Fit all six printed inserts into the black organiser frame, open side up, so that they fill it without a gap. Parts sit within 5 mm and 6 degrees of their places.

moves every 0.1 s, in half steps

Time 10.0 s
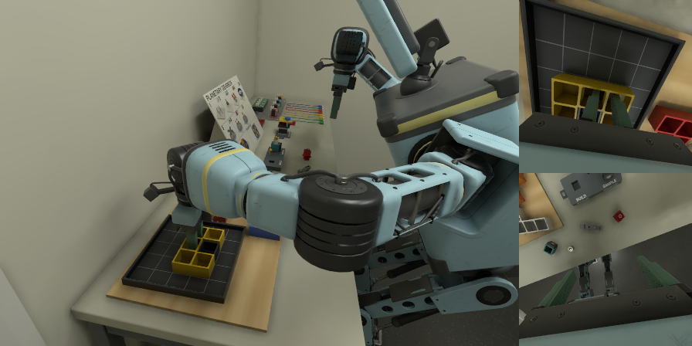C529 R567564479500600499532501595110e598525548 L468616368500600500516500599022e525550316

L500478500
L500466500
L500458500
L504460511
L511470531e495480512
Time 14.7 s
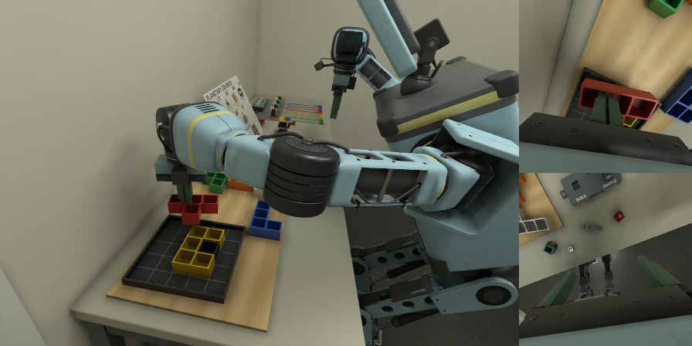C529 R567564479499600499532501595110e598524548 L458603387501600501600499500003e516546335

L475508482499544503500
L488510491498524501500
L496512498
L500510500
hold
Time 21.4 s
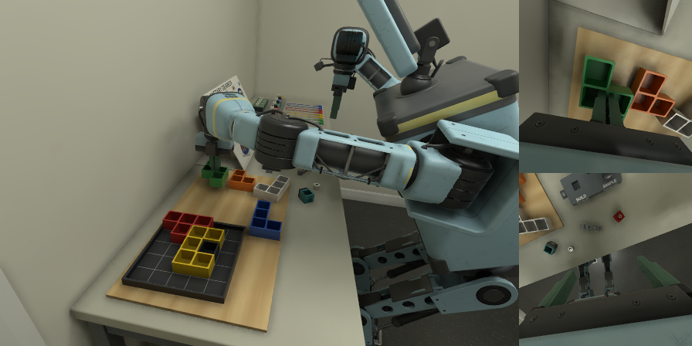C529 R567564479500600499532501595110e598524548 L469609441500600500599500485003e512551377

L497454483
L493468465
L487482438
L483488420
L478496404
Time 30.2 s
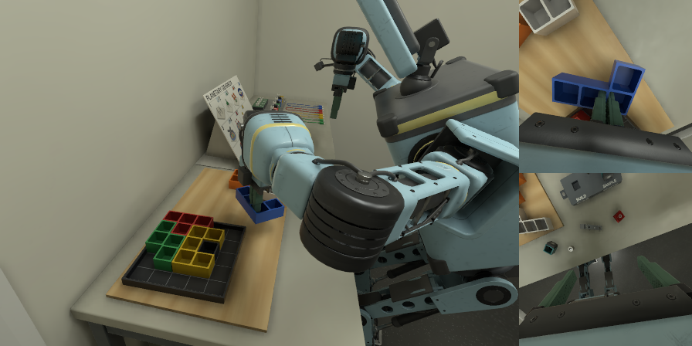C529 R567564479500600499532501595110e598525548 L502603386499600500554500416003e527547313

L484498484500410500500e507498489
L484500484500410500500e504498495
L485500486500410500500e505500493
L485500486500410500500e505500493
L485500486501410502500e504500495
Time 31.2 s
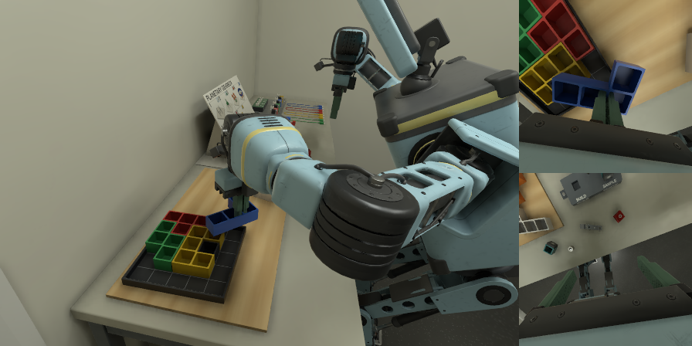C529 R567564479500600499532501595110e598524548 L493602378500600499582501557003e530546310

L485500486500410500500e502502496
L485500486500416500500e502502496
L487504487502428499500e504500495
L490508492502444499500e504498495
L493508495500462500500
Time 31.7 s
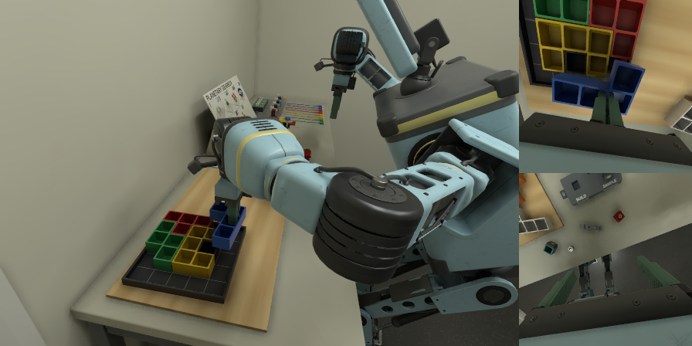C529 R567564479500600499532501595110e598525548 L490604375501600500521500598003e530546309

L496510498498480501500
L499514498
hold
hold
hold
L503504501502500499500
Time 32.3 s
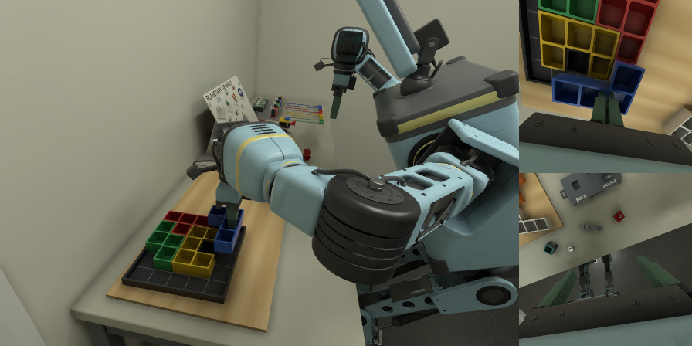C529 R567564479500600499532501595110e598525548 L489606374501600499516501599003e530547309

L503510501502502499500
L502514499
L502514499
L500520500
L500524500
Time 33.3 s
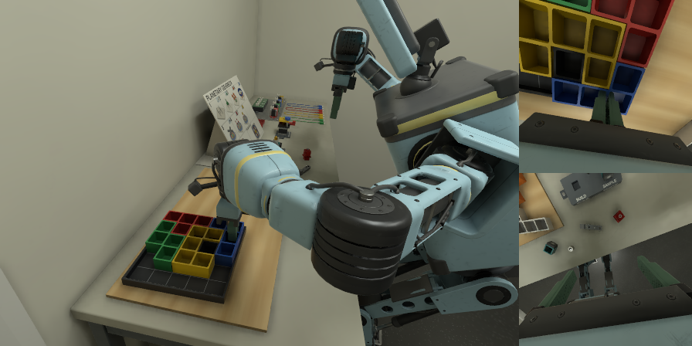C529 R567564479500600499532501595110e598525548 L490616374501600500517500599003e530551309

hold
hold
L500506500502500499519
hold
hold
hold
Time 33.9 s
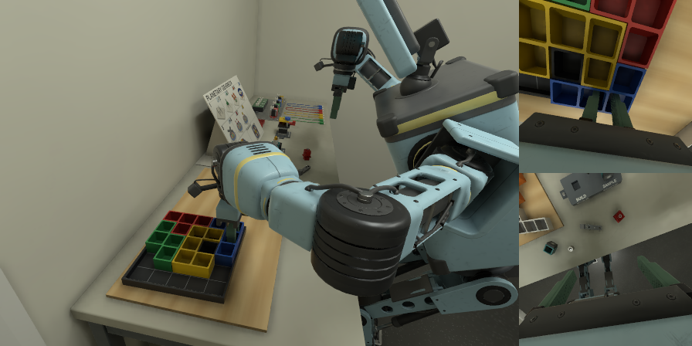C529 R567564479500600499532501595110e598525548 L490617374502600500517499599022e530551309

L500490500
L500476500
L501466502
L500458500
L504460507e501482502
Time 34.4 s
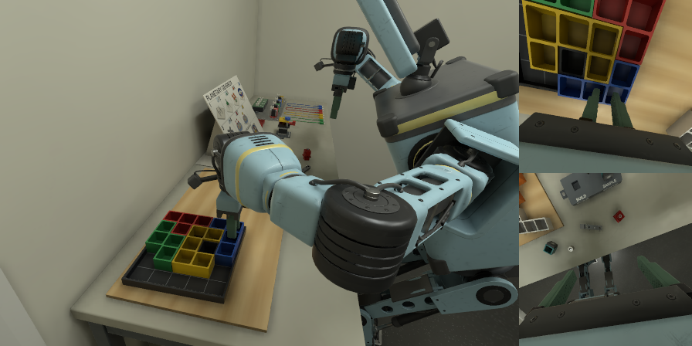C529 R567564479500600499532501595110e598525548 L490611374501600500517499599022e530549309

L512468521500502500500e494482510
L522482541498506501500e486486520
L532488558500508500500e479486531
L540494576500510500500e471486542
L546498587500512500500e465488555
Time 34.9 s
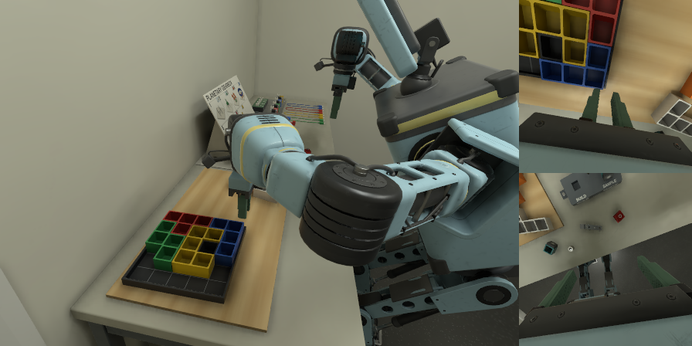C529 R567564479500600500532501595110e598524548 L497604387501600500522500598022e526545315

L549500592500514500500e465484562
L550500593500514500500
L550500593501514502500
L552500592503514501500
L550500589502512499500e475488580
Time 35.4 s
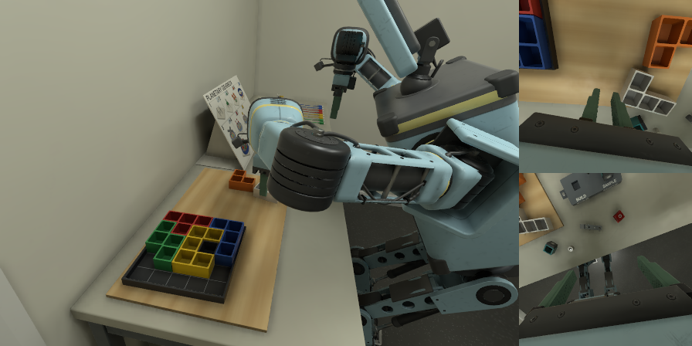C529 R567564479500600500532501595110e598524548 L511604412500600500535500594022e517542335

L543498581500510500500e480486581
L535498568500510500500e487488568
L525498546
L514502529503504501500
L506508510
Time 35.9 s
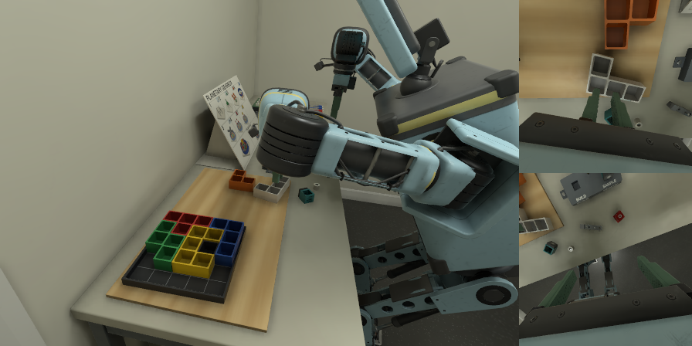C529 R567564479499600499532501595110e598524548 L519604428500600500541500591022e513539351

L501510502500500500500
hold
hold
hold
L499512498
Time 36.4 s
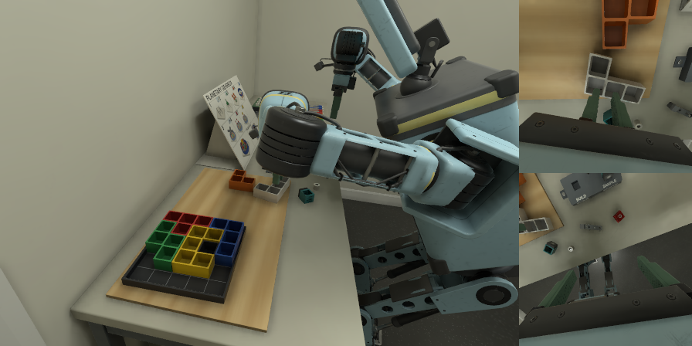C529 R567564479500600499532501595110e598524548 L519606428500600500541500591022e513540351

L499526498
L499540498
L498544501
L500536500
L500524500
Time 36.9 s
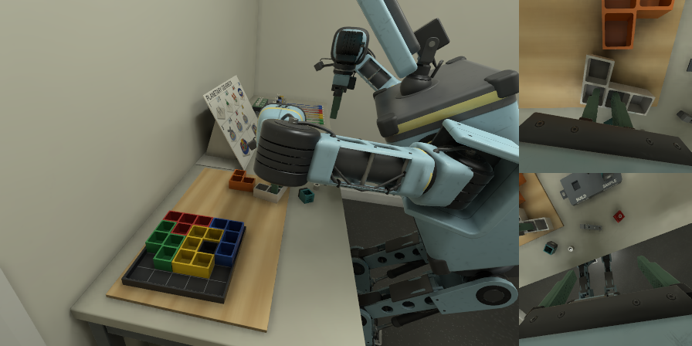C529 R567564479500600499532501595110e598524548 L519615428500600500541500591022e512545352

L500512500
hold
hold
L500500500500500500478
hold
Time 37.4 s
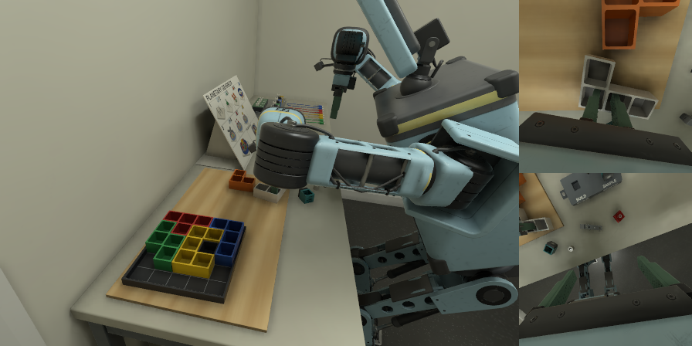C529 R567564479500600499532501595110e598524548 L519616428500600500541500591013e512546352

hold
hold
hold
hold
L500486500
L500468500
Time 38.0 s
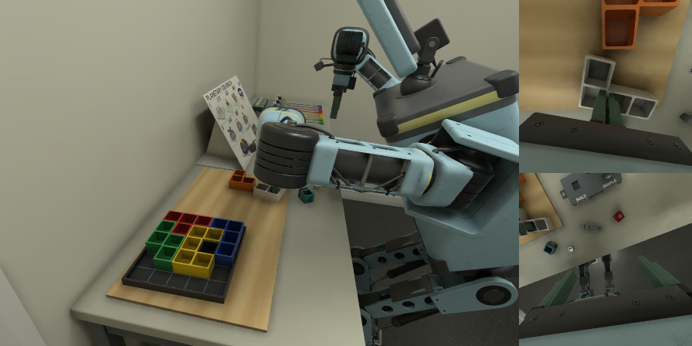C529 R567564479500600499532501595110e598524548 L519616428500600500541500591003e512546352

L500452500e506468499
L499446498
L489454485500506500500
L476470470500514500500
L457482451500522500500
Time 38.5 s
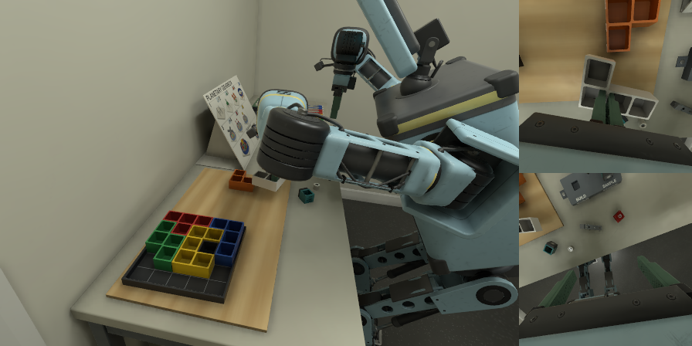C529 R567564479500600499532501595110e598525548 L517604426500600500544500590003e514540347

L444490433500530500500
L433494421500536500500
L425498412498540501500e522514427
L424500410498542501500e525510432
L423502408500542500500e527512435
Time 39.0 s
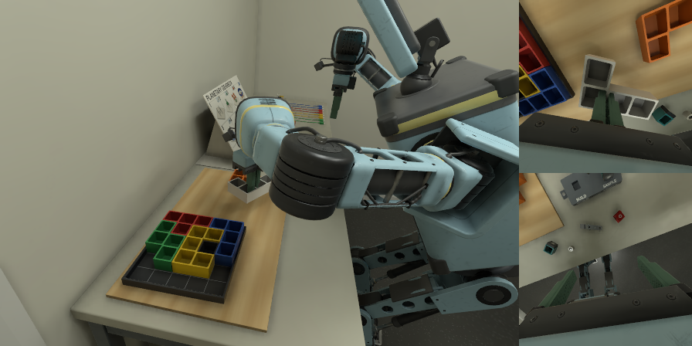C529 R567564479499600499532501595110e598524548 L498602403500600501573499569003e519543329

L423500408500542500500e524516446
L423498408501542502500e521512457
L423500408499542503500e520510463
L423502408498542501500e516510472
L423500408498544501500e509510483
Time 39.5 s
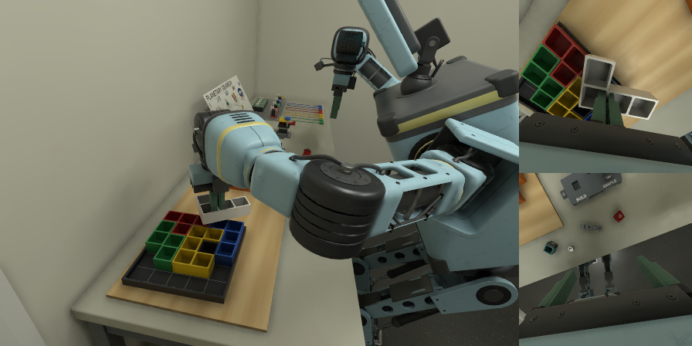C529 R567564479499600499532501595110e598524548 L479603381501600501592499540003e524547317

L423500408500544500500e506508490
L424500410500542500500e502506496
L425500412498542501500e495504507
L429502419499540503500e489506513
L438504430499534503500e486504520
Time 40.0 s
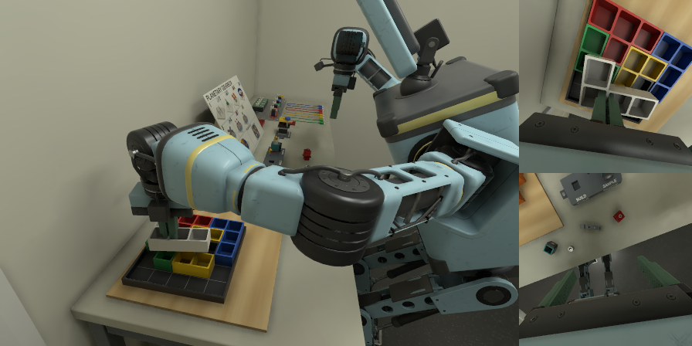C529 R567564479500600499532501595110e598525548 L457603354502600501600498498003e524549317

L452506447498526501500
L468506465498518501500
L482510485
L494512497501504502500
L498508501
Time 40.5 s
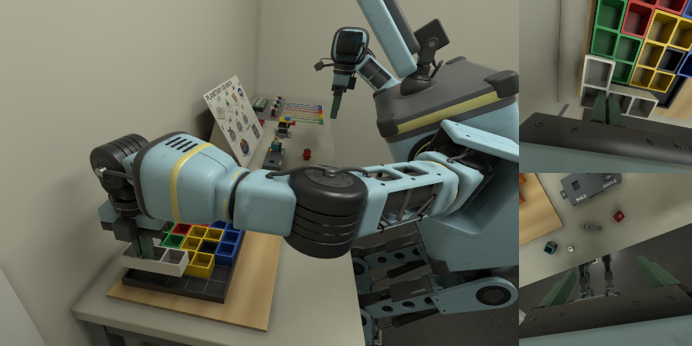C529 R567564479500600499532501595110e598525548 L449606346501600501599499483003e522550321

L500502500500500500500
hold
hold
L500504500
L500506500500498500500
L500510500
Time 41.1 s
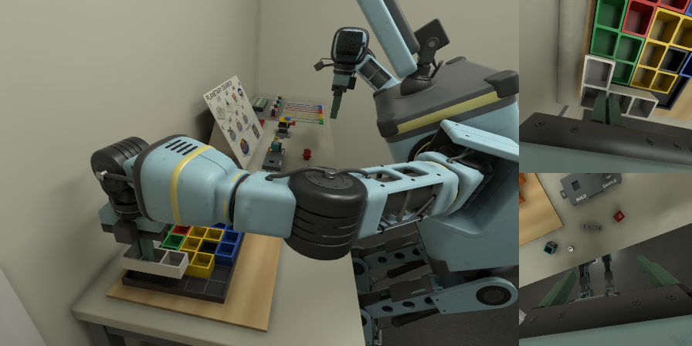C529 R567564479500600499532501595110e598525548 L449607345501600501599499484003e522551321

L501514502
L500520500
L500524500
L500528500
L500528500
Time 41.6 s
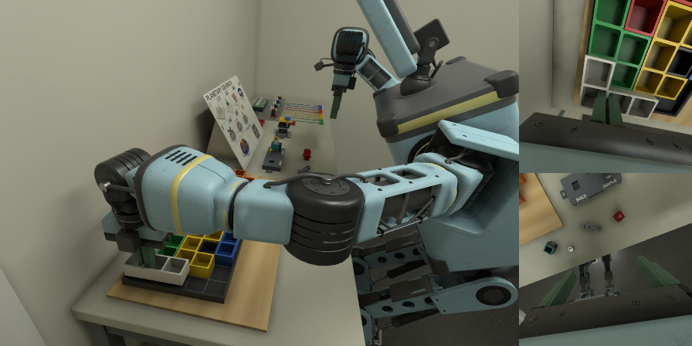C529 R567564479500600499532501595110e598525548 L449612346501600501599499484003e522553321

L500522500
L500514500
L500506500
hold
hold
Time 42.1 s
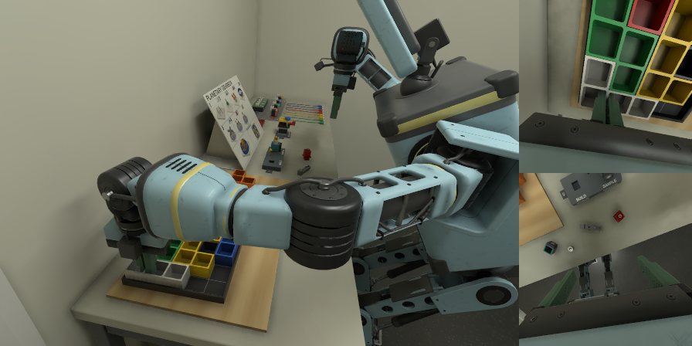C529 R567564479499600499532501595110e598525548 L449616346501600501599499484003e522555320

L500502500500500500519
hold
hold
hold
L500492500
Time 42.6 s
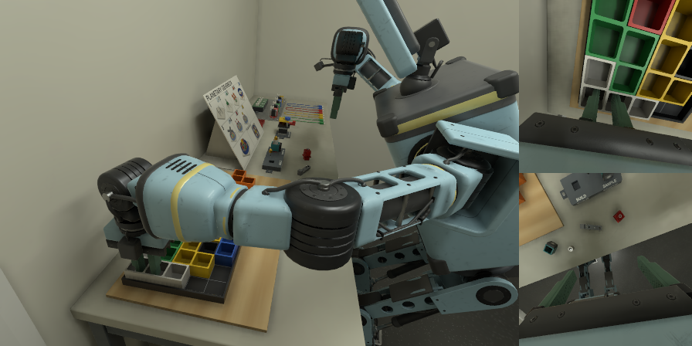C529 R567564479500600499532501595110e598525548 L449616346501600501599499484022e522555320

L500480500
L500466500
L500460500
L505462509500496500500
L510470524500490500500e502480499
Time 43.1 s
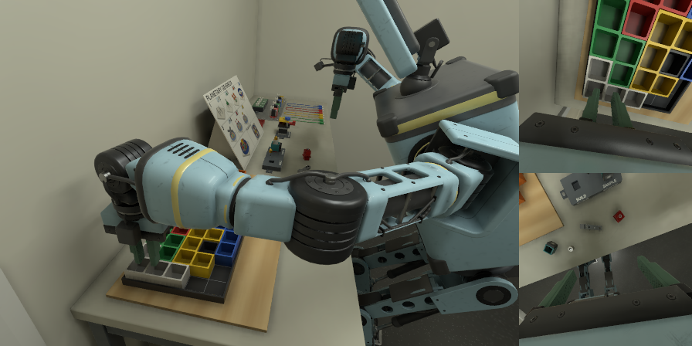C529 R567564479500600499532501595110e598525548 L450607347501600501599499486022e522552320

L518480547500480500500e499482503
L527488570500470500500e498488504
L534494589500460500500e494492510
L538498601502454499500e491494519
L541498606502452499500e487492526
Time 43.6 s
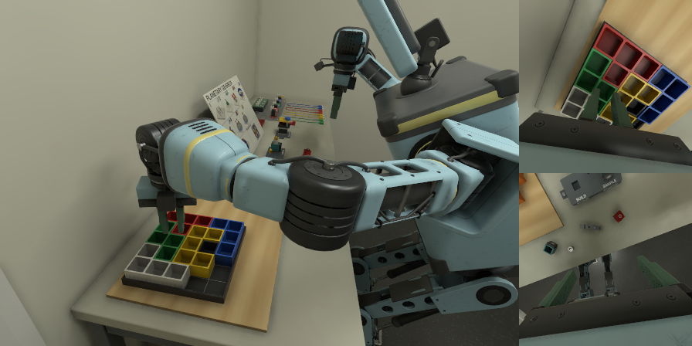C529 R567564479500600499532501595110e598524548 L457605366500600501599500516022e521549322

L542500607500450500500e483494533
L542500607500450500500e482490541
L541500610502450499500
L542500607502450499500
L543502609500450500500
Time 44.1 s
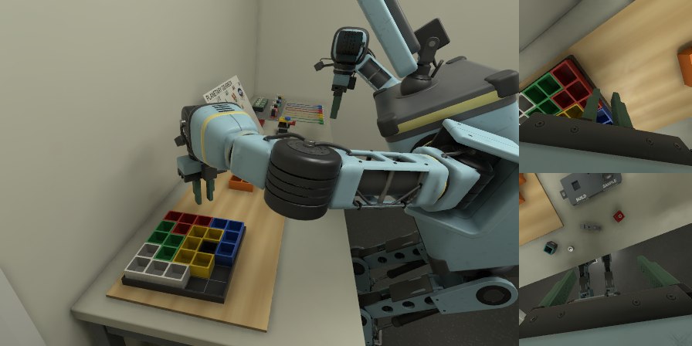C529 R567564479500600500532501595110e598524548 L470604398500600501579500562022e516546334

L542500607500450500500e481490567
L541500610500450500500e484486575
L540500608502450499500e486490578
L542500607502450499500e489494581
L539498602500452500500e495490582
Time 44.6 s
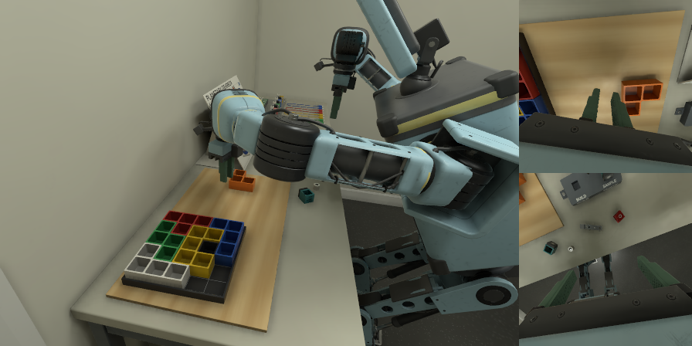C529 R567564479500600500532501595110e598524548 L482605427500600500543500590022e512544354

L537500594500458500500e498492580
L529498578502464499500
L521500555502474499500
L512504532500486500500
L505508513500494500500
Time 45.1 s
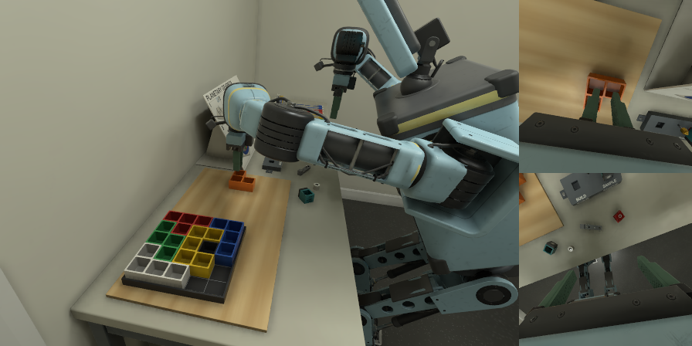C529 R567564479500600500532501595110e598524548 L488605443500600500520500598022e512543370

L501510502
L499506498
hold
hold
L501512497
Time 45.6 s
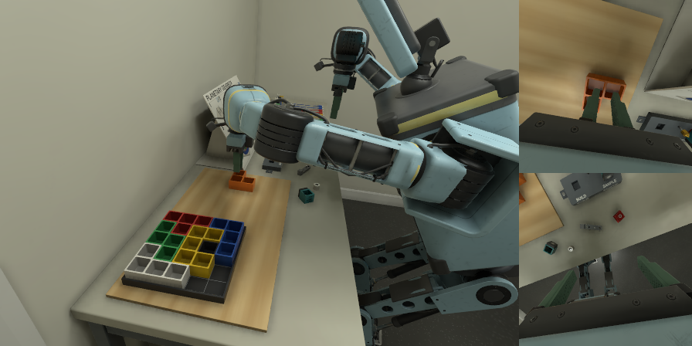C529 R567564479500600499532501595110e598524548 L488606443500600500519500598022e512544370

L502526496
L501538497
L500542500
L500538500
L500526500
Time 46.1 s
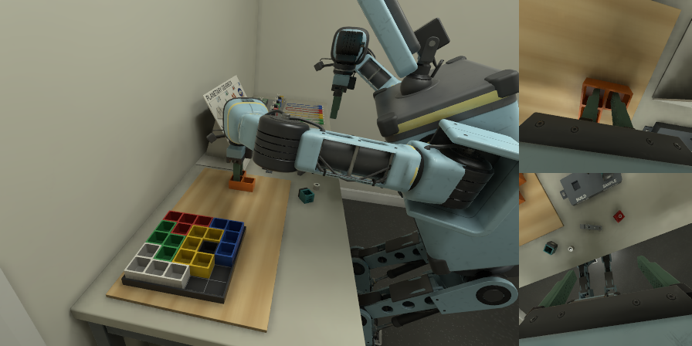C529 R567564479500600499532501595110e598524548 L488615443500600500519500598022e511549370

hold
L500502500
L500500500500500500478
L500500500
Le502490499
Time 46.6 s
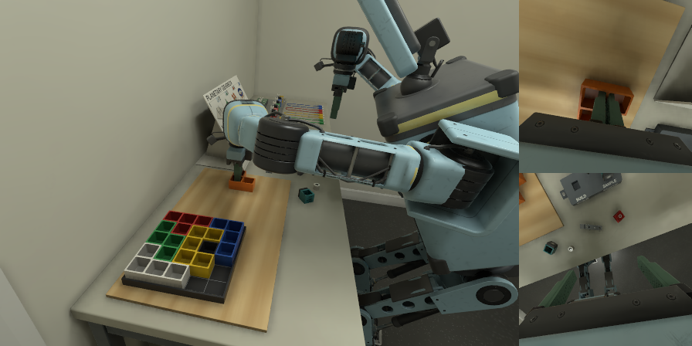C529 R567564479500600499532501595110e598524548 L488617443501600500519500598003e511550370

hold
hold
hold
hold
L500486500
L500470500
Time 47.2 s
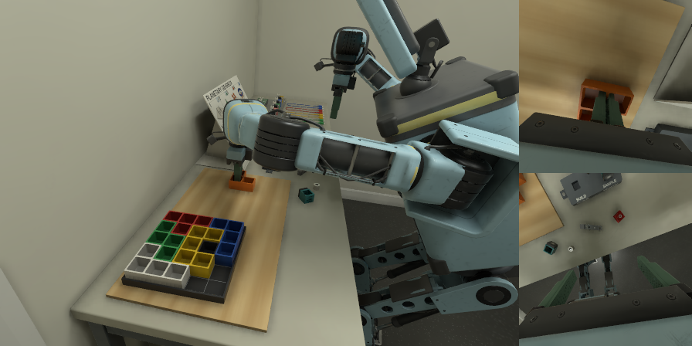C529 R567564479500600499532501595110e598525548 L488616443500600500519500598003e511548370

L500452500
L501446497500498500500
L500454484500492500500
L498468464500484500500
L494480439500474500500
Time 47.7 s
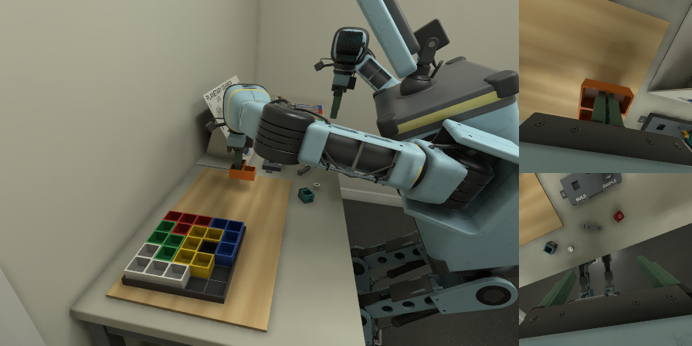C529 R567564479500600499532501595110e598525548 L488604439500600500513500599003e512543366

L493488416500464500500e505484421
L491494398500456500500e511486403
L492498391500450500500e515490403
L491502389499450498500
L490500388499450498500
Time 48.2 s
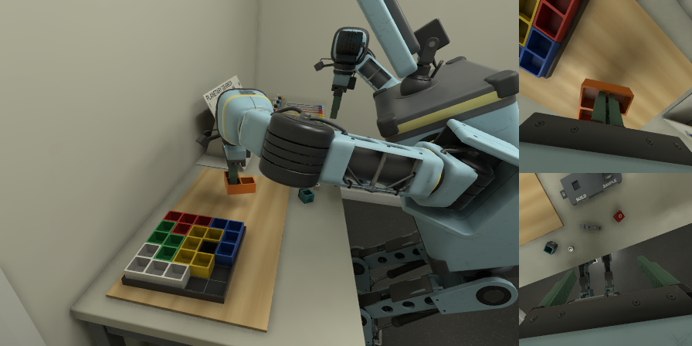C529 R567564479500600499532501595110e598525548 L485603412500600500472500596003e515540341

L490500388500450500500
L490500385500450500500e539502408
L490500385500450500500
L490498385499448498500
L491500387499448498500
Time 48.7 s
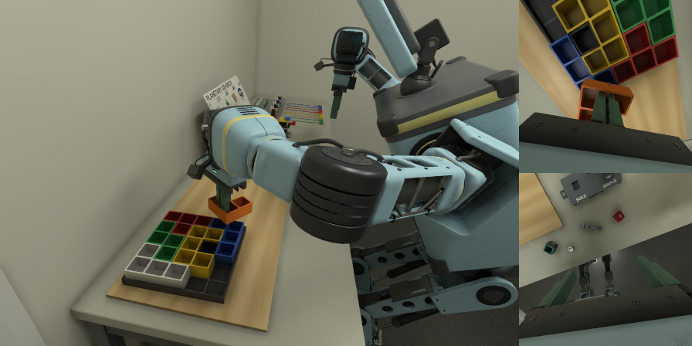C529 R567564479499600499532501595110e598525548 L483602381500600500430500572003e525543317

L490500388498450501500
L490500388498450501500e550510438
L491500389500450500500
L490502397500454500500
L492504407499460498500
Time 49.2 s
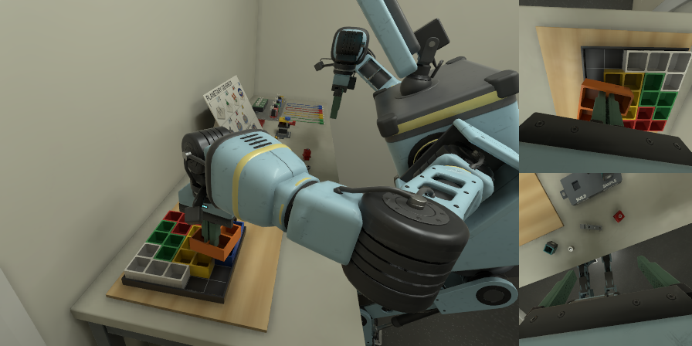C529 R567564479499600499532501595110e598525548 L480603351500600500406500533003e538547301

L494506431499470498500
L496508454498480501500
L497512476498490501500
L500514493
L500510500
